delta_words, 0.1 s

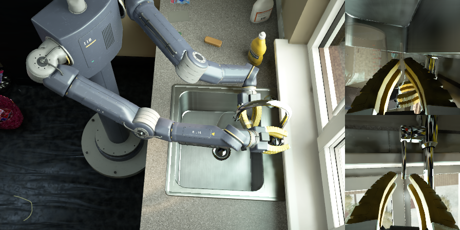R 432 1383 554, 92 39 9, -4 -14 99, 29. L 328 1507 665, 2 37 -93, 97 22 10, 6. Camera 2457, -1 90 44, 100 1 0

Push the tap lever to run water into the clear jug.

R right 16 down 4 away 2 tipaway 0 close 28 L left 1 down 1 away 1 tipaway 0 close 6
